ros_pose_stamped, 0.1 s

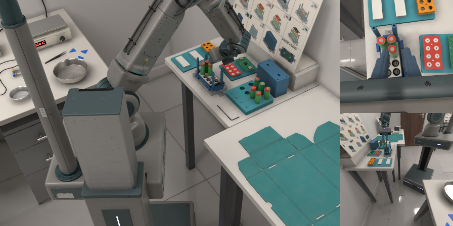R 440 -315 917, 57 31 -76, 47 -88 0, 24. Base. Camera -835 -232 1899, 71 6 -70, 2 -100 -6
pose: {position: {x: 0.4401, y: -0.3153, z: 0.9167}, orientation: {x: -0.911, y: -0.229, z: -0.334, w: 0.084}}
gripper: {position: 0.0240}
base: {forward: 0.0000, left: 0.0000, turn_left: 0.000}

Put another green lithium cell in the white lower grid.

pose: {position: {x: 0.4255, y: -0.3447, z: 0.9245}, orientation: {x: -0.938, y: -0.201, z: -0.276, w: 0.062}}
